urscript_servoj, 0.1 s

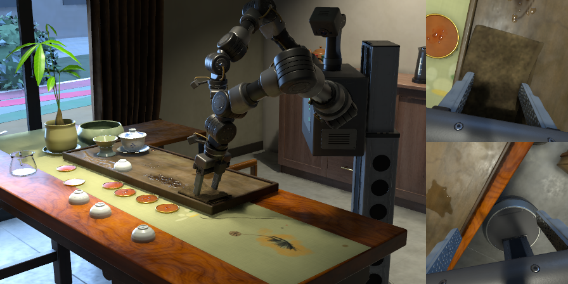R joints 144 -11 -129 97 -31 47 -156, 455 40 167, 0 0 -100, 0 -100 0, 110. L joints -38 125 21 118 -40 11 101, 480 399 41, 22 -21 -95, -68 -73 0, 66. Torso joints 539. Camera 378 2146 651, 4 -97 -26, -100 -4 -1
servoj([2.5053, -0.1994, -2.2569, 1.6869, -0.5489, 0.8118, -2.7171]) # right
rq_move(0) # right
servoj([-0.6549, 2.1884, 0.3635, 2.0664, -0.6935, 0.1937, 1.7702]) # left
rq_move(103) # left
set_torso([0.539])

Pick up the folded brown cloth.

servoj([-0.6702, 2.1872, 0.3632, 2.0637, -0.6851, 0.1839, 1.7660]) # left
